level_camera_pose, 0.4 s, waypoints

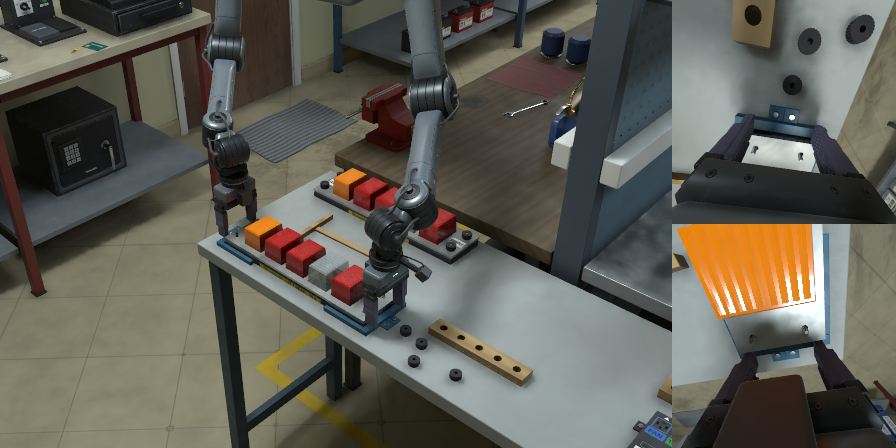R -257 1122 1653, -2 100 1, -69 0 -73, 80. L 94 1121 1319, 1 100 -1, -69 0 -73, 80. Base. Camera 1154, -1 56 83, 100 1 0
R436780663498600501431500427080 L523780580501600499431500427080 B500500500

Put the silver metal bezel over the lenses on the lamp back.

R437781662500600499431499428080 L522781581500600500431500427080
